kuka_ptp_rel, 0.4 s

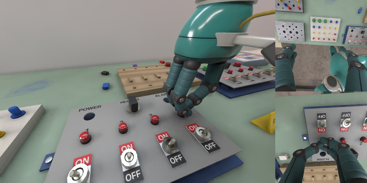R joints 72 62 -59 139 83 -94 0, 300 -160 58, 1 0 -100, 0 100 0, 0, tips 0 -2 143, 12 5 145, -12 4 145. L joints 15 138 24 103 -37 99 -59, 305 315 391, 0 0 -100, 0 -100 0, 126, tips 0 75 145, 12 -74 147, -12 -74 147. Torso joints 472. Base. Head -18 33. Camera 192 -27 184, 80 -26 -54, -30 -95 0

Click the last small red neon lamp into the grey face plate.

R: PTP_REL {A1 -0.31, A2 -0.12, A3 -0.34, A4 0.04, A5 -0.84, A6 0.13, A7 0.06}
L: PTP_REL {A1 0.19, A2 0.00, A3 0.04, A4 -0.06, A5 0.02, A6 0.12, A7 0.05}
